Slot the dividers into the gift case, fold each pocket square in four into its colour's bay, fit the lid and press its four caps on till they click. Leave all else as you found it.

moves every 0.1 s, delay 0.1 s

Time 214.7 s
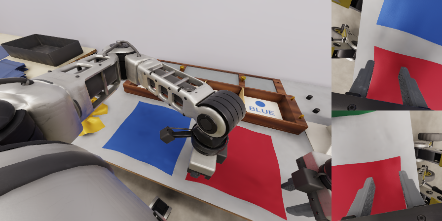C546 R573596266500600500467500406040e620524214 L521596285500600500533500594040e468544335 E535546

E436522
E407532
E393536
E399534
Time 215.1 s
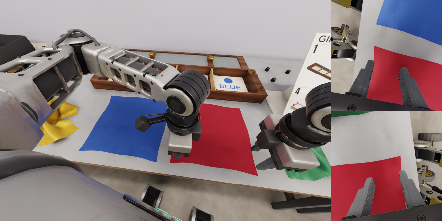C552 R557593290500600500500500400040e619522256 L501593290500600500500500600040e435541320 E515553

E424526
hold
hold
hold
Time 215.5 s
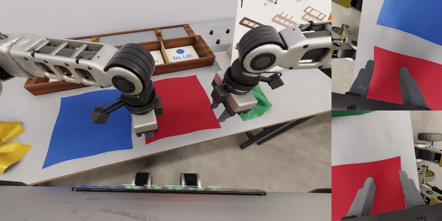C557 R540592303500600500525500403040e608520287 L486592290500600500474500597040e415540302 E500558

hold
hold
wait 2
R500511500 L500510500
R500521500 L500520501
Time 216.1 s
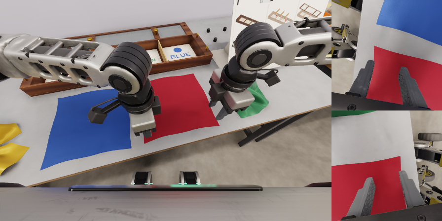C558 R539593304500600500526500403040e608521288 L486593290500600500474500597040e414540301 E500558

R500524500 L500524501
R500522500e496508504 L500522500
R500516500e497505503 L500515500
R500508500e499503501 L500508501
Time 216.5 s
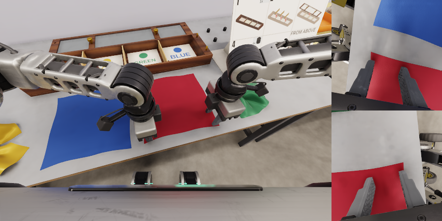C558 R539602303500600500526500403040e607525289 L486602290500600500474500597040e414545300 E500558

R500505500e499501501 L500505500
R500504500e499500501 L500504500
Re501502500
hold
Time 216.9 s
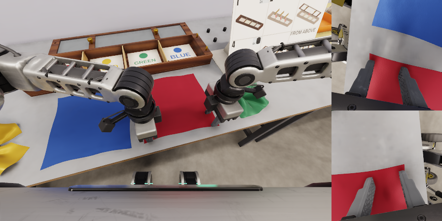C558 R539604304500600500526500403040e606526290 L486603290500600500474500597040e414546300 E500558

hold
R500504500
R500504500500500500493 L500504500500500500493
R500503500
R500503500500500500490 L499503500500500500493
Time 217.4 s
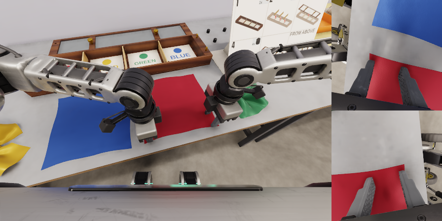C557 R539604304500600500526500403040e606526290 L486604290500600500474500597034e414546300 E500558

L499502500
hold
R500502500500500500497
hold
